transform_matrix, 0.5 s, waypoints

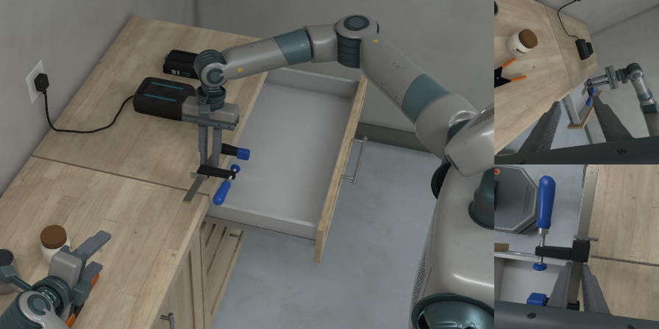R 653 -371 962, -2 18 -98, 100 -1 -2, 19. L 729 73 1114, -1 -90 -43, -18 -42 89, 60. Camera 228 842 2224, 19 -69 -70, -96 -28 2
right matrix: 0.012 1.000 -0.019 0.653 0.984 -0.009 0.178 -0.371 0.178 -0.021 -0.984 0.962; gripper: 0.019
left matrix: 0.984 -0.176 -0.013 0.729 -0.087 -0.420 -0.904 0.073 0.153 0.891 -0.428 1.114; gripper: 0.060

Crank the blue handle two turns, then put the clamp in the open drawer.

right matrix: 0.004 0.999 -0.050 0.580 0.999 -0.002 0.043 -0.495 0.043 -0.050 -0.998 0.934; gripper: 0.000
left matrix: 0.984 -0.177 -0.012 0.729 -0.087 -0.419 -0.904 0.073 0.155 0.890 -0.428 1.114
